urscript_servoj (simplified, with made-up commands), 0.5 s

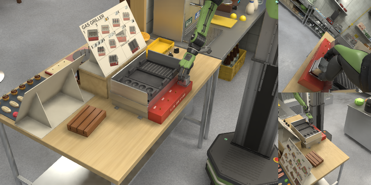R joints -41 45 103 -20 41, 288 -394 922, 11 -11 -99, 99 0 11, 45, tips 15 16 124, 24 76 125, 6 76 125, -10 43 56. Torso joints 930. Base. Camera 1759 269 2008, -67 -44 -60, -55 84 0
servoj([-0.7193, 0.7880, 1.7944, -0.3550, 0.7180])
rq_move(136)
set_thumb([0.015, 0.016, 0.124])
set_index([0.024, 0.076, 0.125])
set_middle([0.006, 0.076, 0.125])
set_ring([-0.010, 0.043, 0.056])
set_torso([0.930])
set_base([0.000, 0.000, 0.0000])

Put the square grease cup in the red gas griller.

servoj([-0.6962, 0.7610, 1.7894, -0.3916, 0.6672])
rq_move(175)
set_thumb([0.016, 0.039, 0.120])
set_index([0.023, 0.065, 0.124])
set_middle([0.006, 0.066, 0.123])
set_base([0.000, 0.000, 0.0003])
